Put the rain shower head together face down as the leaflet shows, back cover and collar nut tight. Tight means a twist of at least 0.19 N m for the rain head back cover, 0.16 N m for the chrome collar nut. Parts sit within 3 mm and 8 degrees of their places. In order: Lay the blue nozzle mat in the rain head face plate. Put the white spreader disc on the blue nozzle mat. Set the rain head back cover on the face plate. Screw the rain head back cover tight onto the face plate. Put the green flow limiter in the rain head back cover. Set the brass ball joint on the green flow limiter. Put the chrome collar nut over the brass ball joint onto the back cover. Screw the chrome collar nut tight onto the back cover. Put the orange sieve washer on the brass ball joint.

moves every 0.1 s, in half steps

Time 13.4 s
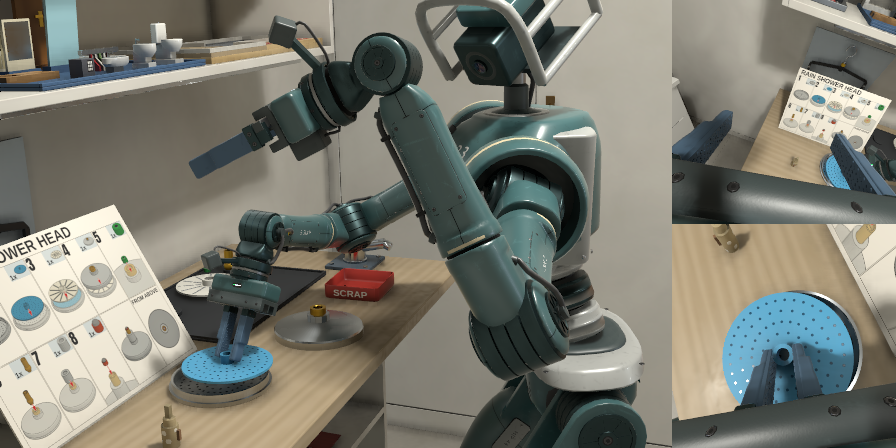C514 R448637578473587458416500554020e502606662 L465537487413543522524498597110e543580457

R474514512
R488520505
R497522500
R501520498e505514494
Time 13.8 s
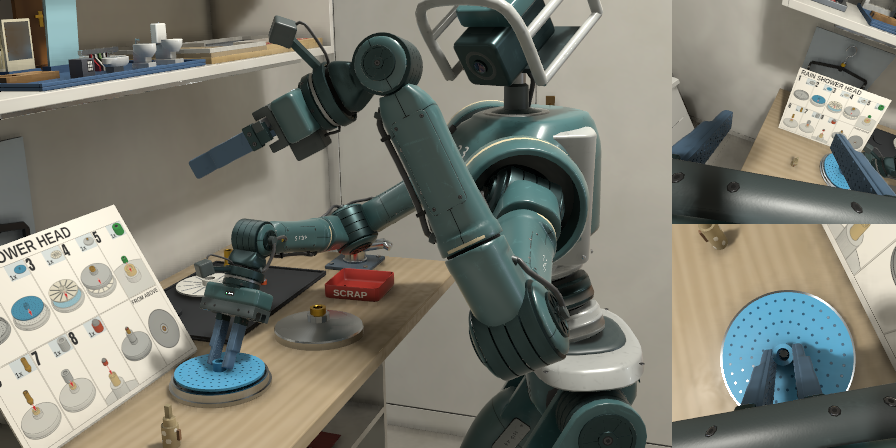C514 R445641579473587458415500553020e502607663 L465537487413544522524498597110e543580457

R500520500
R500520500
R500520500
hold
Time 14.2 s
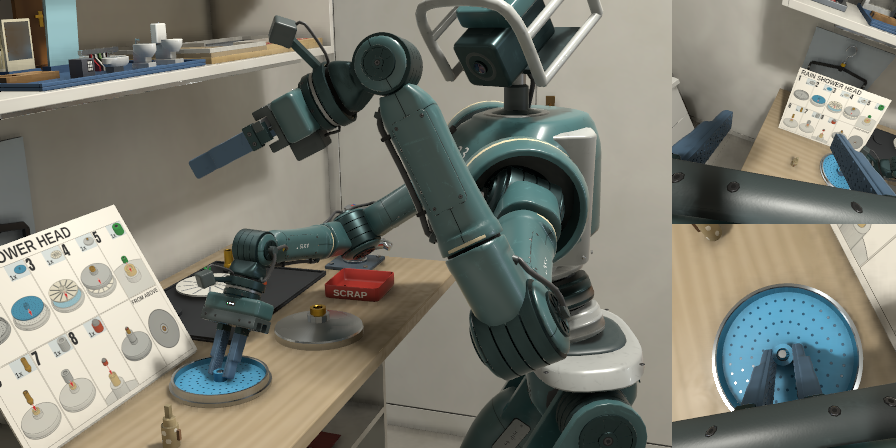C514 R445646579473587458415500553020e503609662 L465537487413544522524498597110e543580457

hold
hold
R500502500501498498518
hold
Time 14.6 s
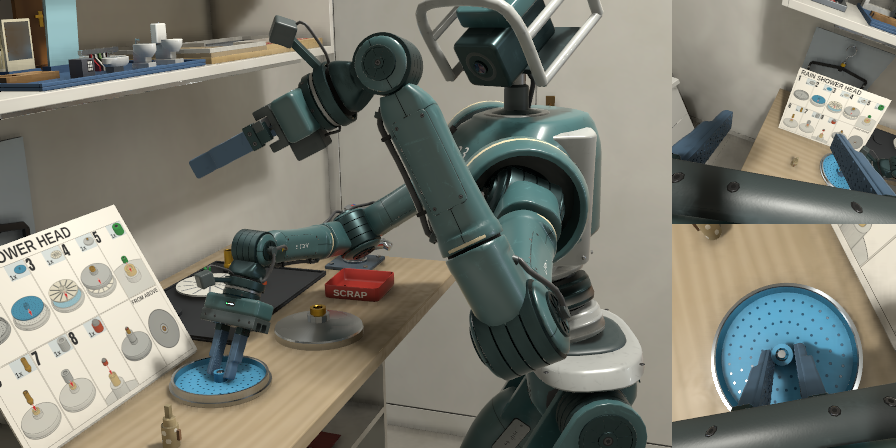C514 R445646579474587458415500553029e503609662 L465537487413543522524498597110e543580457

R500502500500500500500
hold
hold
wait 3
R506476505500500500520
